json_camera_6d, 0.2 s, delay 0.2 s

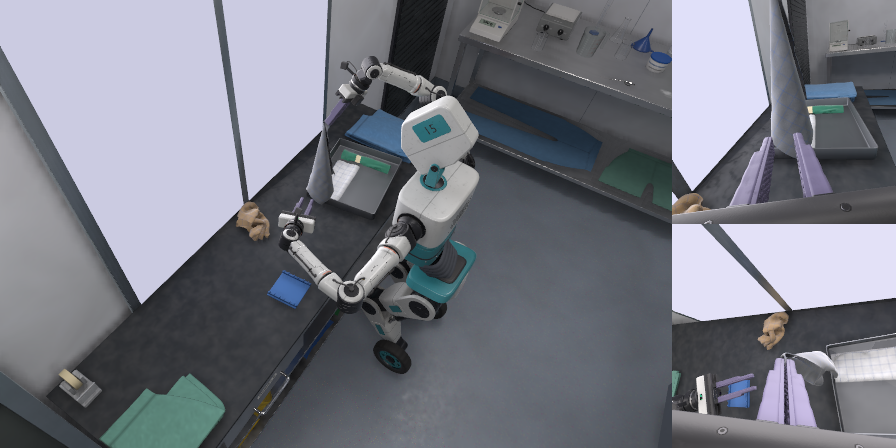R -23 -389 1776, -57 59 58, 54 -27 80, 2. L -115 -84 1835, 19 -54 82, 98 20 -9, 28. Base. Camera 1639, 6 -62 -78
{"right": {"position": [-0.023, -0.389, 1.776], "rotation": [-0.622, -0.765, 0.163, 0.536, -0.266, 0.801], "gripper": 0.002}, "left": {"position": [-0.115, -0.084, 1.835], "rotation": [0.111, -0.816, -0.567, 0.976, 0.198, -0.093], "gripper": 0.028}, "base": [0.000, 0.000, 0.000]}

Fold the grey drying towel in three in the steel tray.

{"right": {"position": [-0.023, -0.390, 1.776], "rotation": [-0.622, -0.766, 0.164, 0.537, -0.265, 0.801], "gripper": 0.001}, "left": {"position": [-0.115, -0.084, 1.835], "rotation": [0.111, -0.816, -0.567, 0.976, 0.198, -0.093], "gripper": 0.028}, "base": [0.000, 0.000, 0.000]}
